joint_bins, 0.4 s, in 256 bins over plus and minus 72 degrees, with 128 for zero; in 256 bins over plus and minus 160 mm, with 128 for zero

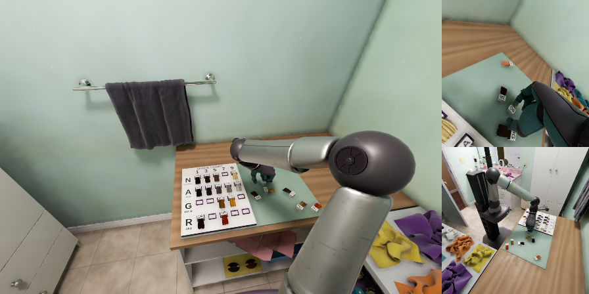R joints 32 29 49 103 -64 72 118, 518 -61 75, 0 0 -100, 26 -97 0, 17, tips 15 25 124, 15 69 126, 6 45 70, -10 40 62, -22 40 57. Torso joints 520. Base. Camera 28 147 639, 79 -6 -61, -7 -100 0

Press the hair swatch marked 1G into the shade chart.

159 118 127 140 124 94 97 44 128 128 128 128 128 128 128 128 129 128 129 129 128 128 129 128 128 128 128
